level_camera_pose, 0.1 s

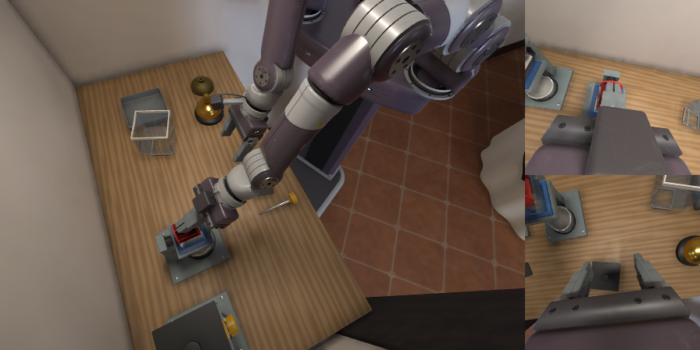R -38 573 372, -38 91 -16, -42 -2 91, 74. L -131 566 154, -72 60 -34, -42 0 91, 1. Base. Camera 757, 6 89 45, 100 -7 0
R490643343462591484458498591074 L467642288428560466458500591001 B500500500

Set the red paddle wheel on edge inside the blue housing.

L468643289426558465458500591003
